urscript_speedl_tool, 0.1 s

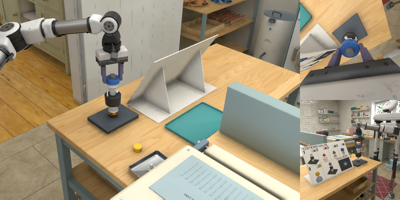R -119 650 1160, 0 100 1, -91 1 -41, 54. Base. Camera 845, 2 54 84, 100 -4 0

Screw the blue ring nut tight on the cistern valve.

speedl(in_tool([0.004, -0.001, 0.001, 0.02, 0.02, 1.96]), a=5)
rq_move(157)
set_base([0.000, 0.000, 0.00])
